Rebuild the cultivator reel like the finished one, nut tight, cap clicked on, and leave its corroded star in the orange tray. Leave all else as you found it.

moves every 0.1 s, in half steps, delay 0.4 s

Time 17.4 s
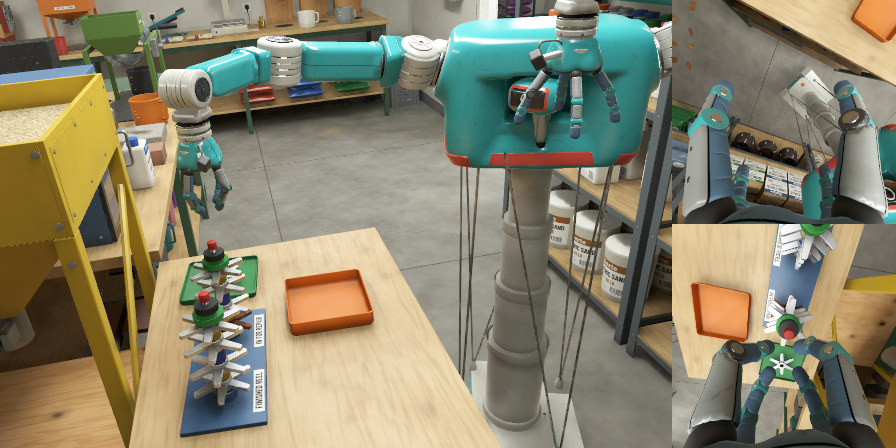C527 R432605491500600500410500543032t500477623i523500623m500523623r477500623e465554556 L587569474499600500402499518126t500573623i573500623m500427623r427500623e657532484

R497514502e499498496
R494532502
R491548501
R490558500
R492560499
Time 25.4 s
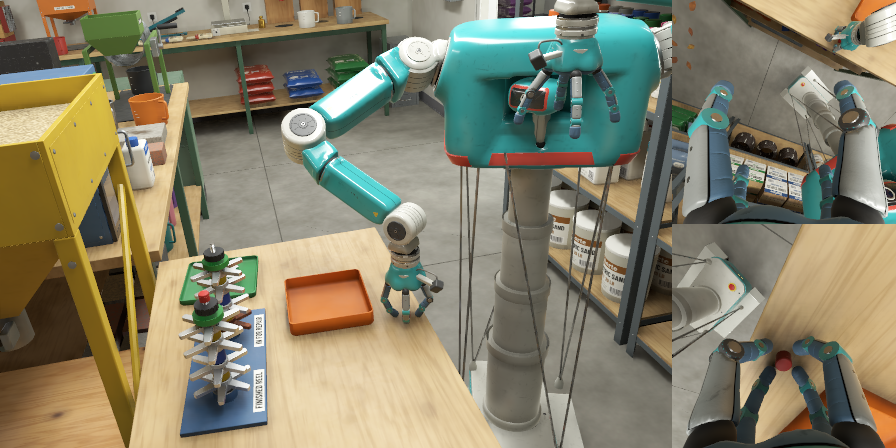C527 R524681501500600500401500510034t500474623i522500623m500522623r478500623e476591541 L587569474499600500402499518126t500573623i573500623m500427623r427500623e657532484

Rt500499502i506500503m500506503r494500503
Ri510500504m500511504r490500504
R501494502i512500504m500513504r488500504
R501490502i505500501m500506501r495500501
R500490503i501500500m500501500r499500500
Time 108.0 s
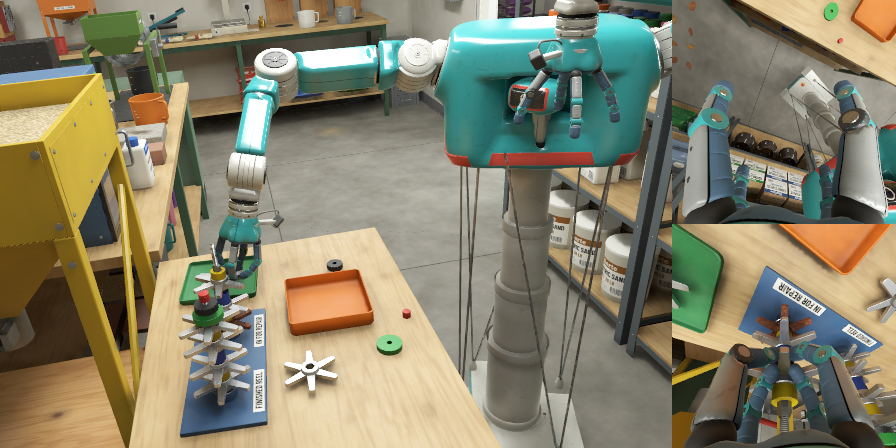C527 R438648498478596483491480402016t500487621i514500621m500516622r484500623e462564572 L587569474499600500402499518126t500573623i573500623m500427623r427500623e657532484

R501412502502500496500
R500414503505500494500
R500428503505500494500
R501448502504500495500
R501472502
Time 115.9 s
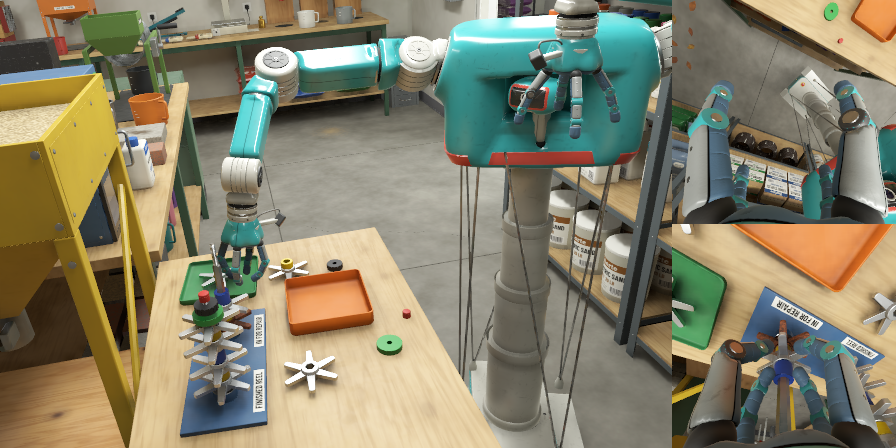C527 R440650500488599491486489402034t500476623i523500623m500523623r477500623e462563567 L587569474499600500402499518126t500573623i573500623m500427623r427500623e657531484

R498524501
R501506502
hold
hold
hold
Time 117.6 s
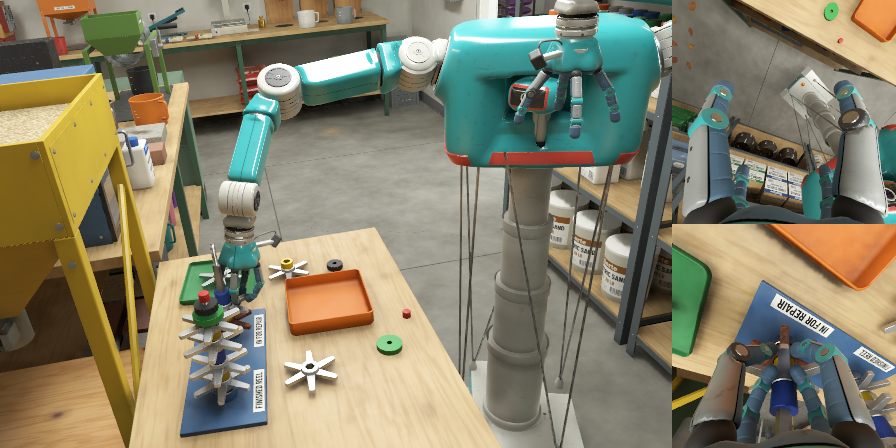C527 R437662498487599490489489401023t500482623i518500623m500518623r481500623e463572563 L587569474499600500402499518126t500573623i573500623m500427623r427500623e657531484

R501498504493500510500m500472481r528500481
R501494504490500514500t500515491i478500487m500475484r525500484
R502488503493500510500t500511494i484500491m500480488r520500488
R501484502495500506500t500512493i482500490m500478487r521500487
R501486502t500514492i479500487m500475484r524500485
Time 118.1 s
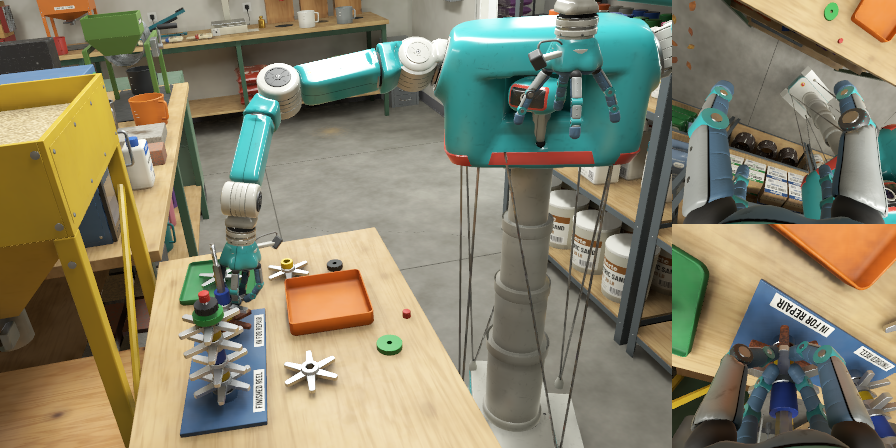C527 R437663498485598488490486401016t500486621i514500621m500516622r484500622e463571564 L587569474499600500402499518126t500573623i573500623m500427623r427500623e657531484

Rt500515491i478500486m499474483r525500483
Rt500511494i484500491m499479488r520500488
Rm499479488
Rm499479488
Rm499479488
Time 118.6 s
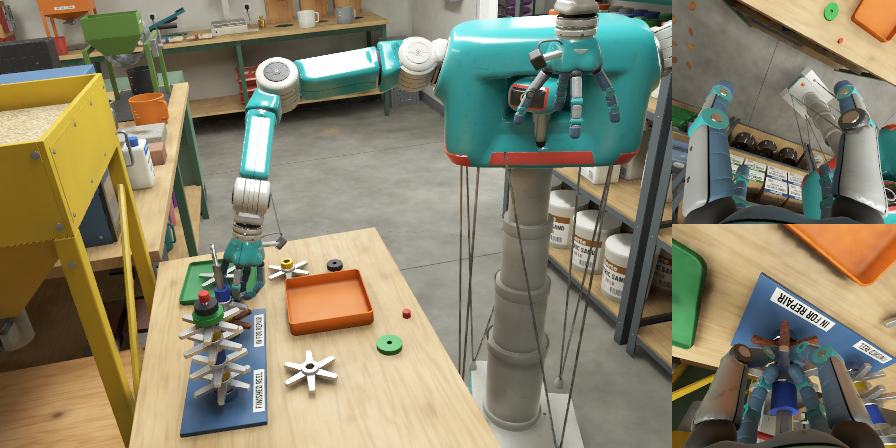C527 R438661498477596483491480402016t500486621i514500621m500516622r484500622e462569567 L587569474499600500402499518126t500573623i573500623m500427623r427500623e657531484

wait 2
R500478503i484501491m499479487r520501488
R500458503i484501491m499479487r520501488
R500438503t500512493i482501490m499478486r522501486
R501426502t500514492i480501488m499475484r524501484
R501420502t500511494i484501491m499479487r520501488
R502420503t500513493i481501489m498476485r523501485
R502420503499500498500t500515491i479501487m498474482r526501483
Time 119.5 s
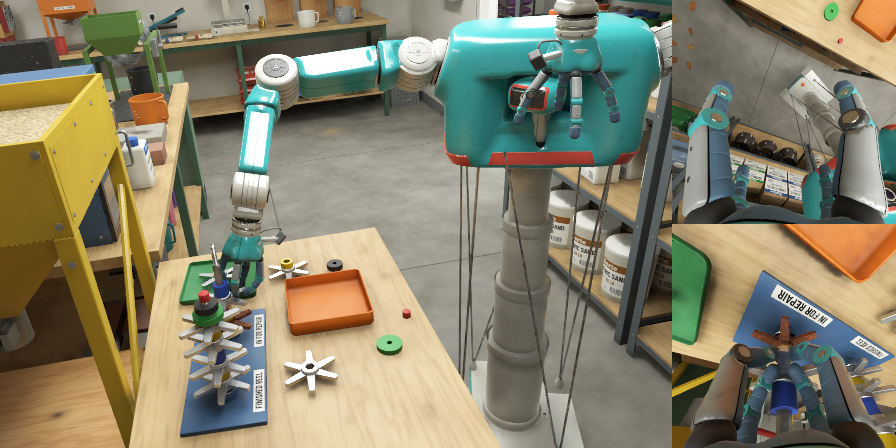C527 R438657498478596483491480402016t500486621i514500621m500516622r484500622e462566568 L587569474499600500402499518126t500573623i573500623m500427623r427500623e657531484

R500420503500500497500t500517490i476501484m498471479r528501480
R500422503504500495500i476501484m498471479r528501480
R501426502505500494500i476501484m498471479r528501480
R501440502504500495500i476501485m498472480r528501480
R501456502502500496500i476501485m498472480r528501480
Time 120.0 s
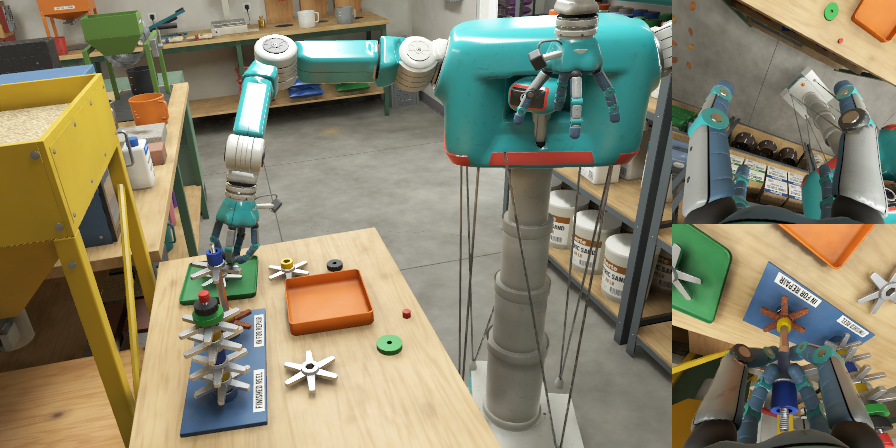C527 R438637498478596482491480402016t500486621i513500621m500516622r484500622e462556573 L587569474499600500402499518126t500573623i573500623m500427623r427500623e657531484

R501476502i477501485m498471479r528501480
R500490500i477501485m498471479r528501480
Ri477501485m498471479r528501480
Ri477501485m498471479r528501480
Ri477502485m498471479r528501480
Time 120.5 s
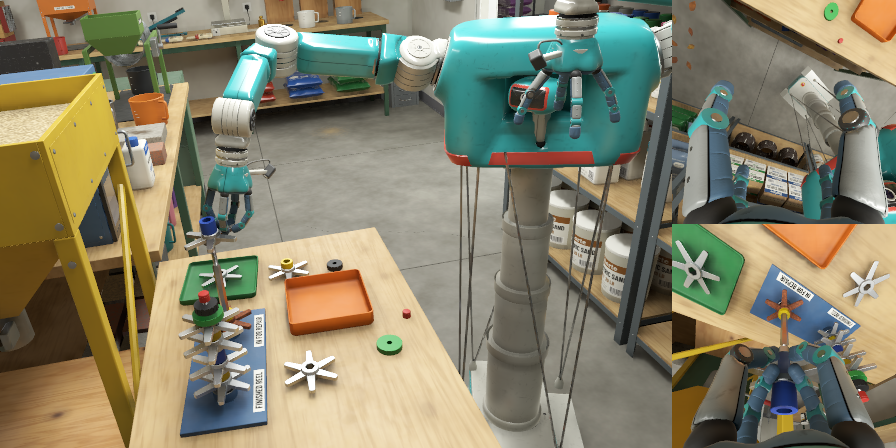C527 R438621498482597486490484402016t500486621i513500621m500516622r484500622e463551575 L587569474499600500402499518126t500573623i573500623m500427623r427500623e657531484

Rt499516490i477502485m498471479r528501480
Ri477502485m498471479r528502480
Rt499516490i477502485m498471479r528502480
R503494500t499516490i477502485m497471479r528502480
R519488492t499516490i477502485m497471479r528502479
R539482479t499516490i477502485m497471479r528502479
R563480468500500503500i477502485m497471479r528502479e502498479
R578484457i477502485m497471479r528502479e503502466
R582502454498502501500t499516491i477502486m497471479r528502480e503512459
R582524456498502501500t499516491i477502486m497471479r528502480e504520453
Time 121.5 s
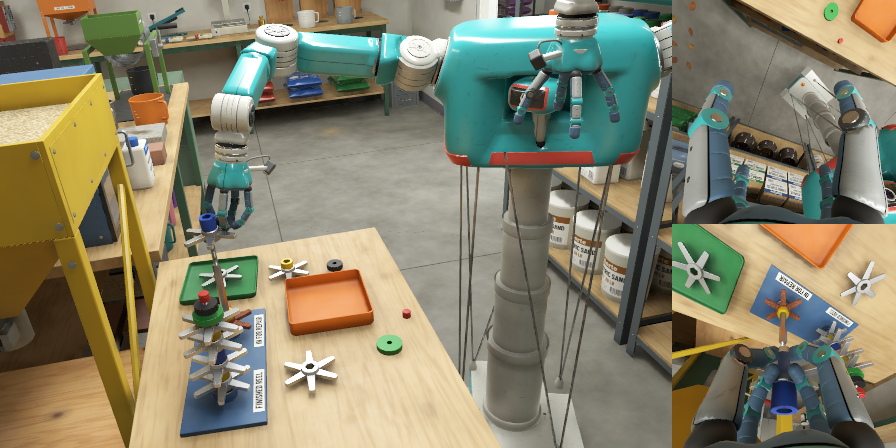C527 R439619497482597486490484402016t500486621i513500621m500516622r484500622e463551575 L587569474499600500402499518126t500573623i573500623m500427623r427500623e657531484

R578544457t499516491i477502486m497471479r528502480
R576558458498500501500t499516490i477502485m497471478r528502479
R574566459t499516490i477502485m497471478r528502479
R574566459498502501500t499516490i477502485m497471478r528502479
R575566457497502502500i477502485m497471478r528502479
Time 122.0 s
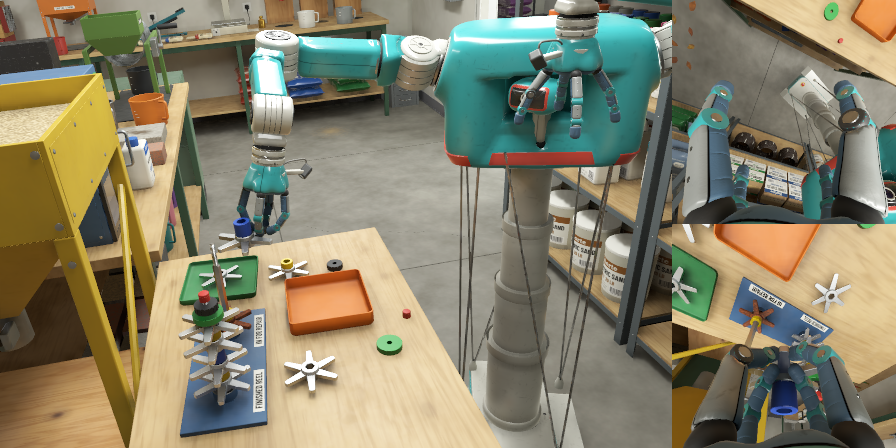C527 R458619486481597485490483402016t500486621i513500621m500516622r484500622e463553565 L587569474499600500402499518126t500573623i573500623m500427623r427500623e657532484

R575566457t499515491i478502486m497471479r529502479
R574566459498500501500t499515491i478502486m497471479r529502479
R574564459t499515491i478502486m497471478r529502479e540546432
R574564459500500503500t499515491i478502486m497471478r529502479
R576564458498502504500t499515491i478502486m497471478r529502479
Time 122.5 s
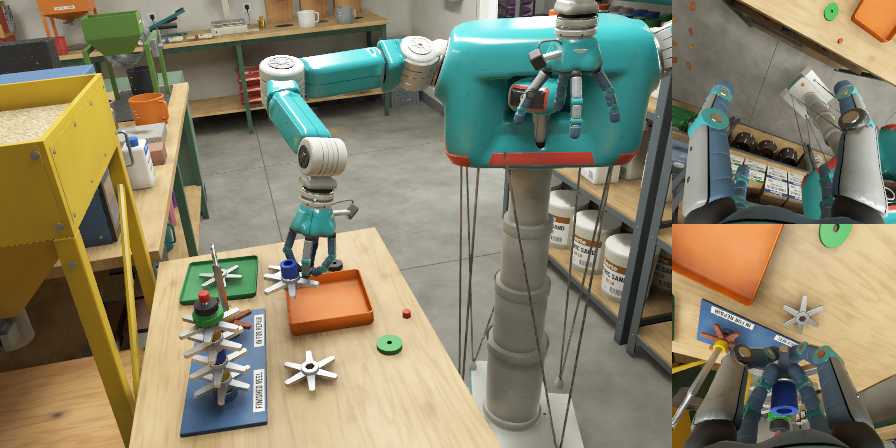C527 R479637474479597484489482402016t500486621i513500621m500516622r484500622e467565549 L587569474499600500402499518126t500573623i573500623m500427623r427500623e657532484

R576566458t499515491i478503486m497471478r529502479
R574564459t499515491i478503486m497471478r529502479
R566558465498500501500t499515491i478503486m497471478r529502479
R557552469t499515491i478503486m497471478r529502479
R539552479t499515491i478503486m497471478r529502478
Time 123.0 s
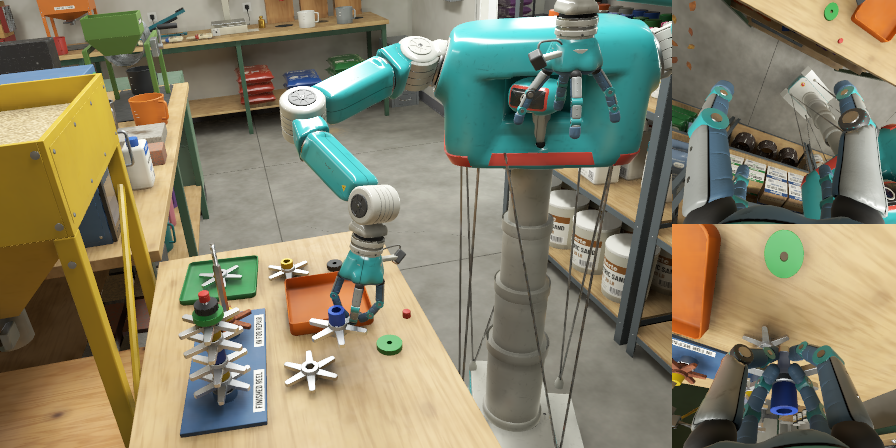C527 R499656463478596484488481402016t500486622i513500621m500516622r484500622e479579531 L587569474499600500402499518126t500573623i573500623m500427623r427500623e657532484

R524552488498500501500t499515491i478503486m497471478r529502478
R509544496t499515491i478503486m497471478r529502478
R503530500t499515491i478503487m497471478r529502479
Ri478503487m496471478r529502479
R500500503t499511494i483502491m498477485r523502485
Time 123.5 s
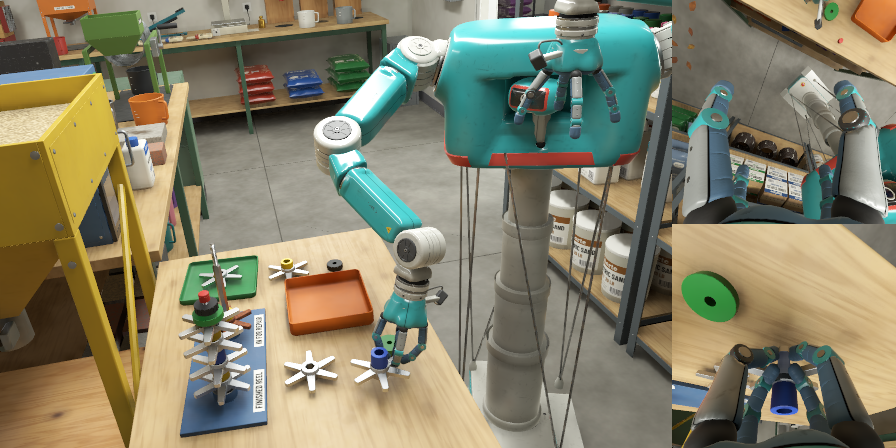C527 R515673453477596484488481403016t500486622i513500621m500516622r484500622e495592520 L587569473499600500402499518126t500573623i573500623m500427623r427500623e657532484

Rt500504498i494501497m499491496r509501496
Rt500499500i501500500m500501500r499500500
Rt500498500i502500500m500502500r498500500
Rt500497500i503500500m500504500r496500500
hold
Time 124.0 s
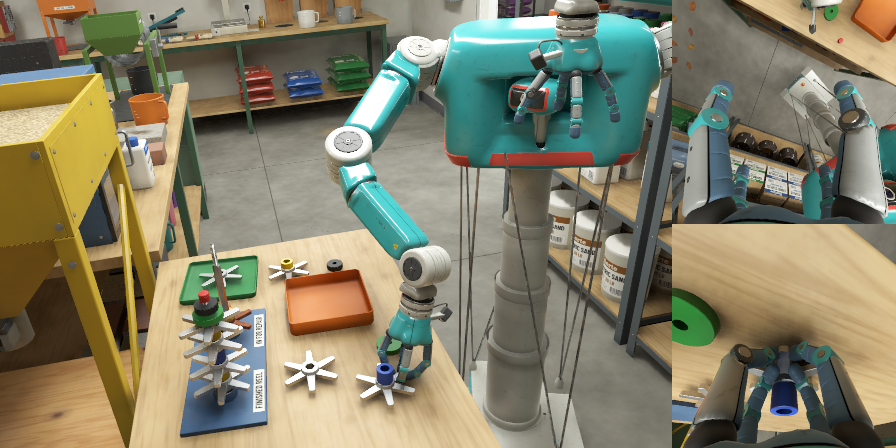C527 R517680453477596483488480403016t500486622i514500622m500516622r484500622e499596519 L587569474499600500402499518126t500573623i573500623m500427623r427500623e657532484

Rr497500500
R501498502m500502500r499500500
hold
Rr501500500
hold
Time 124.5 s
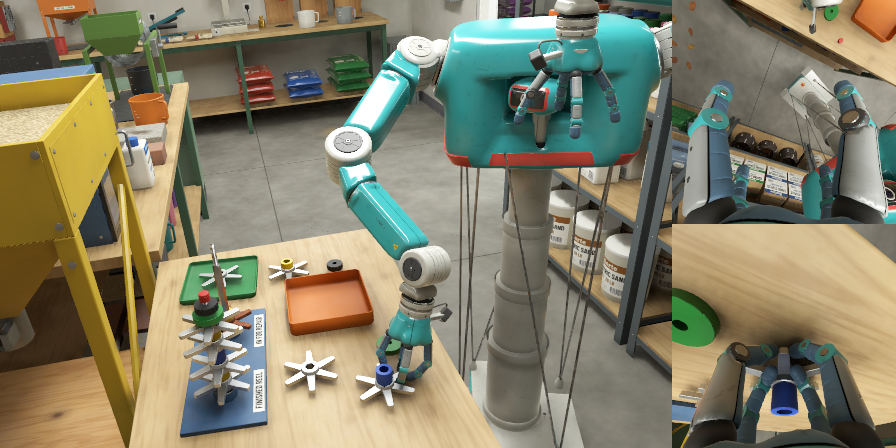C527 R516680453477596483488480403023t500482622i517500622m500519622r481500622e499596520 L587569474499600500402499518126t500573623i573500623m500427623r427500623e657532484

hold
R506488505t500497500i504500500m500504501r498500501
R513478511t500496501i505500501m500505502r497500501e492484499
R513462511t500496501m500503501r496500501
R511450512t500497501i503500501
R502448520
R493452532
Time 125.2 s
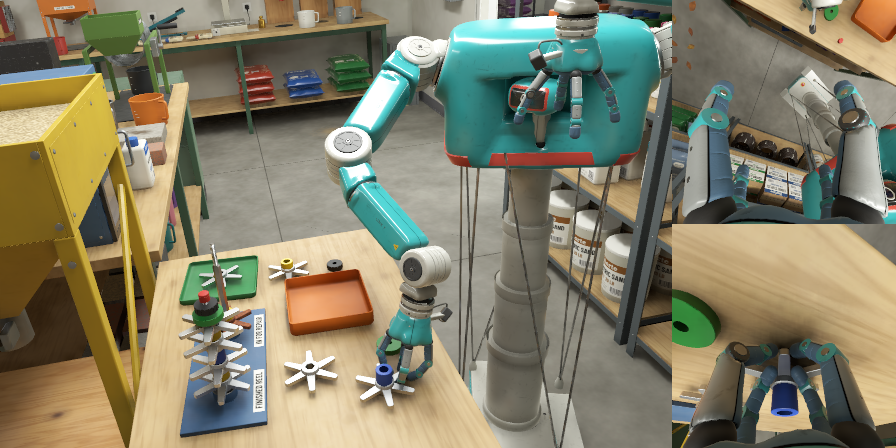C527 R517680453477596483488480403026t500481622i518500622m500521622r480500622e498596520 L587569474499600500402499518126t500573623i573500623m500427623r427500623e657532484

R480460548500500497500t500499500i501500500
R469466564502500496500
R453472572503500498500
R437472574503500498500e436464562
R423478567502500496500e440460567
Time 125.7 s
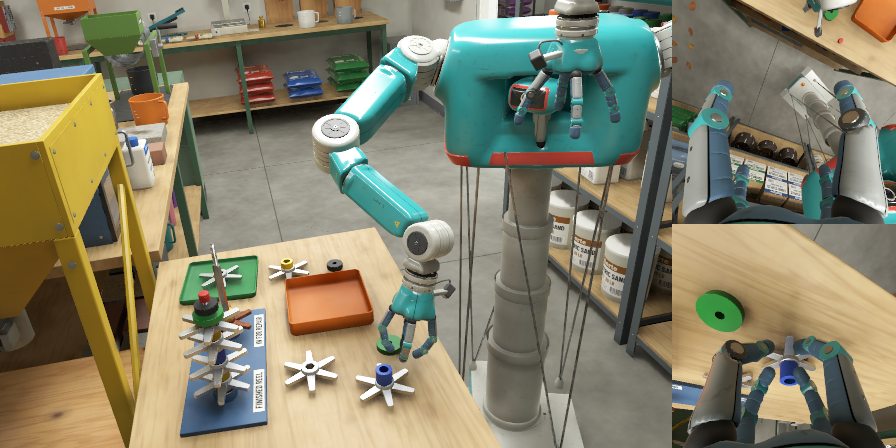C527 R518669458477596483488480403034t500477623i523500623m500524623r477500623e492589522 L587569474499600500402499518126t500573623i573500623m500427623r427500623e657532484

R413486557504500495500
R406492547
R403496540502500496500
R401496536502500496500
R401498536503500498500
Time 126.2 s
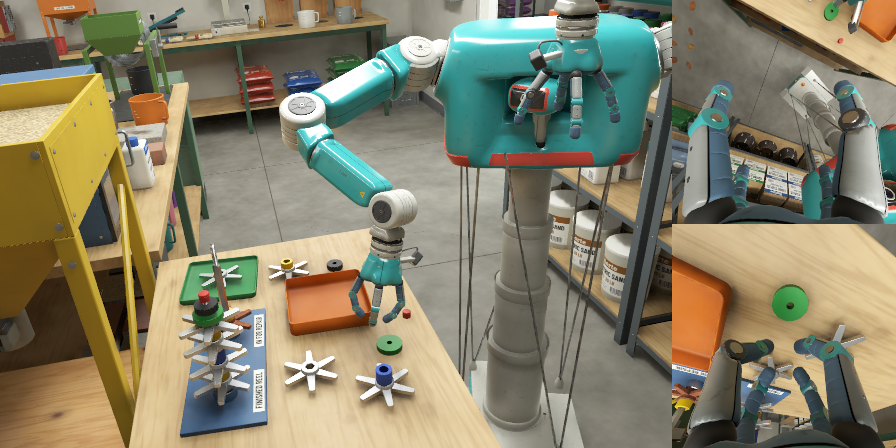C527 R504661476480597485488482402034t500476623i524500623m500524623r477500623e475580537 L587569474499600500402499518126t500573623i573500623m500427623r427500623e657532484

R399498537503500498500
R399496537502500496500
R401496536502500496500
R403498537502500496500e492482530
R407496534
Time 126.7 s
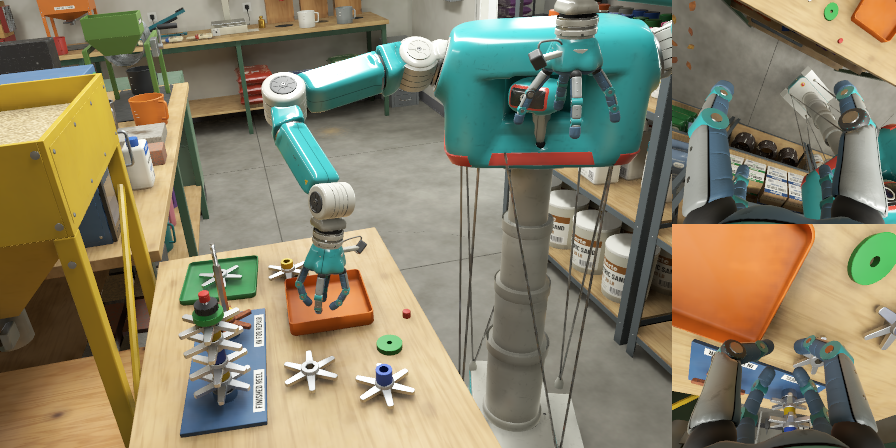C527 R478661486483598487487485402034t500476623i524500623m500524623r477500623e466573554 L587569474499600500402499518126t500573623i573500623m500427623r427500623e657532484

R413496533502500499500
R433498526
R454496518502500499500
R478496511
hold
